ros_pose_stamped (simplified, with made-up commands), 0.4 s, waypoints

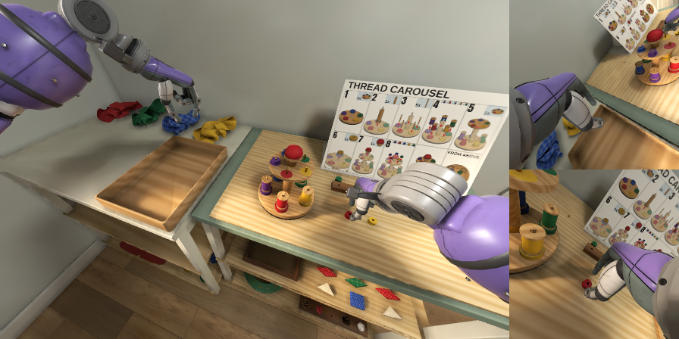R 524 -135 45, -1 0 -100, 100 0 -1, 19, tips 15 23 124, 16 70 126, 6 43 75, -10 40 66. L 535 344 231, 0 -1 -100, -86 51 0, 18, tips 15 -24 124, 15 -70 125, 6 -43 74, -10 -40 66. Base. Head 20 43. Camera 191 28 436, 69 24 -68, 33 -94 0
right_pose: {position: {x: 0.5244, y: -0.1355, z: 0.0451}, orientation: {x: -0.705, y: -0.709, z: 0.004, w: 0.001}}
right_gripper: {position: 0.0189}
right_thumb: {thumb_x: 0.0152, thumb_y: 0.0230, thumb_z: 0.1244}
right_index: {index_x: 0.0155, index_y: 0.0705, index_z: 0.1256}
right_middle: {middle_x: 0.0060, middle_y: 0.0433, middle_z: 0.0745}
right_ring: {ring_x: -0.0097, ring_y: 0.0402, ring_z: 0.0662}
left_pose: {position: {x: 0.5354, y: 0.3443, z: 0.2307}, orientation: {x: 0.496, y: -0.868, z: 0.003, w: 0.003}}
left_gripper: {position: 0.0177}
left_thumb: {thumb_x: 0.0149, thumb_y: -0.0241, thumb_z: 0.1244}
left_index: {index_x: 0.0154, index_y: -0.0700, index_z: 0.1251}
left_middle: {middle_x: 0.0060, middle_y: -0.0434, middle_z: 0.0738}
left_ring: {ring_x: -0.0098, ring_y: -0.0403, ring_z: 0.0657}
base: {forward: 0.0000, left: 0.0000, turn_left: 0.000}
head: {pan: 0.341, tilt: 0.754}

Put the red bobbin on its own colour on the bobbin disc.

right_pose: {position: {x: 0.5250, y: -0.1365, z: 0.0249}, orientation: {x: -0.707, y: -0.707, z: 0.003, w: 0.000}}
right_gripper: {position: 0.0198}
right_thumb: {thumb_x: 0.0154, thumb_y: 0.0228, thumb_z: 0.1241}
right_index: {index_x: 0.0154, index_y: 0.0707, index_z: 0.1256}
right_middle: {middle_x: 0.0059, middle_y: 0.0438, middle_z: 0.0743}
right_ring: {ring_x: -0.0098, ring_y: 0.0406, ring_z: 0.0661}
left_pose: {position: {x: 0.5353, y: 0.3444, z: 0.2307}, orientation: {x: 0.496, y: -0.868, z: 0.003, w: 0.003}}
left_gripper: {position: 0.0171}
left_thumb: {thumb_x: 0.0151, thumb_y: -0.0244, thumb_z: 0.1244}
left_index: {index_x: 0.0153, index_y: -0.0697, index_z: 0.1250}
left_middle: {middle_x: 0.0058, middle_y: -0.0429, middle_z: 0.0732}
left_ring: {ring_x: -0.0097, ring_y: -0.0404, ring_z: 0.0654}
base: {forward: 0.0000, left: -0.0002, turn_left: 0.000}
